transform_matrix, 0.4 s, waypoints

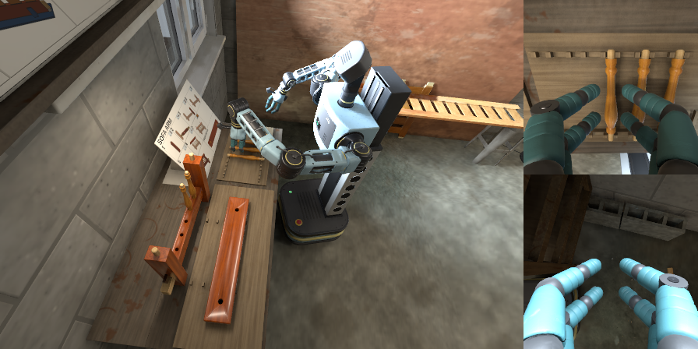R 270 -440 741, 45 0 -90, 0 -100 0, 19, tips 18 -18 131, 19 18 131, -19 17 131, -19 -17 131. L 510 5 894, 2 -1 -100, -28 -96 1, 23, tips 19 19 131, 19 -19 131, -19 -20 131, -19 20 131. Base. Camera 573 805 1742, -14 -59 -80, -99 16 5
right matrix: 0.895 -0.002 0.446 0.270 -0.003 -1.000 0.001 -0.440 0.446 -0.002 -0.895 0.741; gripper: 0.019; thumb: 0.018 -0.018 0.131; index: 0.019 0.018 0.131; middle: -0.019 0.017 0.131; ring: -0.019 -0.017 0.131
left matrix: 0.960 -0.278 0.016 0.510 -0.278 -0.961 -0.011 0.005 0.018 0.006 -1.000 0.894; gripper: 0.023; thumb: 0.019 0.019 0.131; index: 0.019 -0.019 0.131; middle: -0.019 -0.020 0.131; ring: -0.019 0.020 0.131
base: 0.000 0.000 0.000

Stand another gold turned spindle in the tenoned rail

right matrix: 0.895 -0.002 0.446 0.270 -0.003 -1.000 0.001 -0.440 0.446 -0.003 -0.895 0.741; thumb: 0.018 -0.018 0.132; ring: -0.019 -0.018 0.131
left matrix: 0.962 -0.274 0.001 0.507 -0.274 -0.962 -0.001 0.005 0.002 0.000 -1.000 0.833; gripper: 0.022
